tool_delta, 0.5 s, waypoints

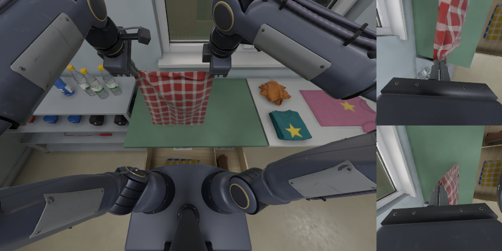R 84 283 374, 0 91 42, 0 42 -91, 2. L -185 281 374, 1 91 42, 0 42 -91, 2. Base. Head 0 60. Camera 1481, 0 87 50, 100 0 0

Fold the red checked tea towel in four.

R503529491499500500499 L498528491500500500499 B500500500
